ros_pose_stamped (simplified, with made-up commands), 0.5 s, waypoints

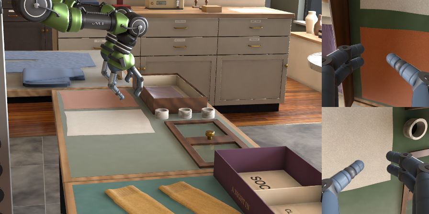R 335 -181 100, 23 -4 -97, 97 -9 23, 35, tips 0 -27 146, 12 25 146, -12 25 147. L 359 34 100, 24 -5 -97, -96 10 -25, 34, tips 0 26 145, 12 -26 146, -12 -25 146. Base. Camera -121 -1893 545, 31 91 -27, 95 -31 2
right_pose: {position: {x: 0.3351, y: -0.1808, z: 0.0997}, orientation: {x: 0.737, y: 0.666, z: 0.070, w: 0.094}}
right_gripper: {position: 0.0348}
right_thumb: {thumb_x: 0.0000, thumb_y: -0.0267, thumb_z: 0.1456}
right_index: {index_x: 0.0115, index_y: 0.0249, index_z: 0.1463}
right_middle: {middle_x: -0.0115, middle_y: 0.0254, middle_z: 0.1465}
left_pose: {position: {x: 0.3590, y: 0.0341, z: 0.1000}, orientation: {x: -0.662, y: 0.739, z: -0.101, w: 0.073}}
left_gripper: {position: 0.0345}
left_thumb: {thumb_x: 0.0000, thumb_y: 0.0262, thumb_z: 0.1453}
left_index: {index_x: 0.0115, index_y: -0.0256, index_z: 0.1465}
left_middle: {middle_x: -0.0115, middle_y: -0.0251, middle_z: 0.1464}
base: {forward: 0.0000, left: 0.0000, turn_left: 0.000}

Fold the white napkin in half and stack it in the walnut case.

right_pose: {position: {x: 0.2478, y: -0.2762, z: 0.0719}, orientation: {x: 0.747, y: 0.660, z: 0.050, w: 0.054}}
right_gripper: {position: 0.0347}
right_thumb: {thumb_x: 0.0000, thumb_y: -0.0262, thumb_z: 0.1455}
right_index: {index_x: 0.0115, index_y: 0.0250, index_z: 0.1462}
right_middle: {middle_x: -0.0115, middle_y: 0.0259, middle_z: 0.1464}
left_pose: {position: {x: 0.2747, y: -0.0625, z: 0.0722}, orientation: {x: -0.661, y: 0.746, z: -0.056, w: 0.049}}
left_gripper: {position: 0.0341}
left_thumb: {thumb_x: 0.0000, thumb_y: 0.0263, thumb_z: 0.1453}
left_index: {index_x: 0.0115, index_y: -0.0251, index_z: 0.1463}
left_middle: {middle_x: -0.0115, middle_y: -0.0252, middle_z: 0.1463}
